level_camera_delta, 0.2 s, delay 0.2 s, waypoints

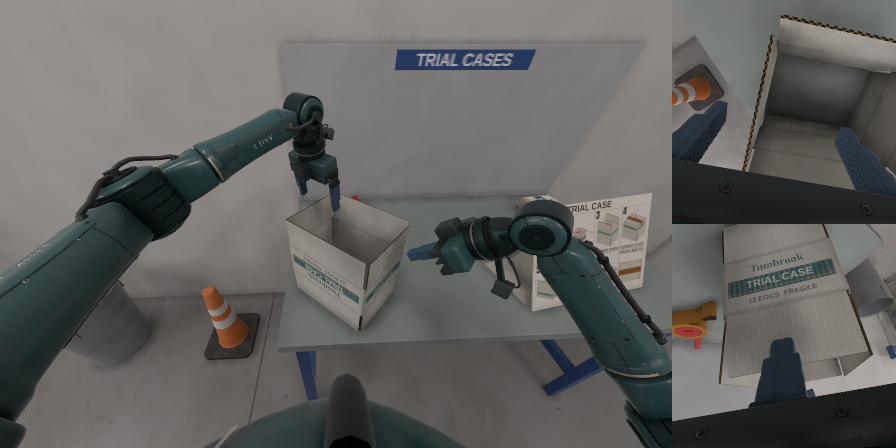R 165 339 330, -53 72 46, -66 0 -75, 0. L -44 302 497, 9 99 12, 76 1 -65, 104. Base. Camera 607, 0 62 79, 100 0 0

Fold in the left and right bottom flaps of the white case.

R489517512500495501501 L495528496501500500500 B500500500
